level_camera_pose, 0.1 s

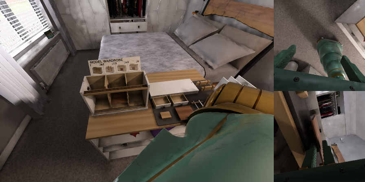R 367 671 372, -12 0 99, 0 -100 0, 16. L -439 349 -4, 0 100 0, 73 0 68, 110. Base. Head -43 46. Camera 1482, 0 72 69, 100 0 0
R592668343488500599500400500016 L390587249500600500573500568110 B500500500 E500500

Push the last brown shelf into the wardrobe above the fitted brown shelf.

R591668345488501599499400501016 E501500
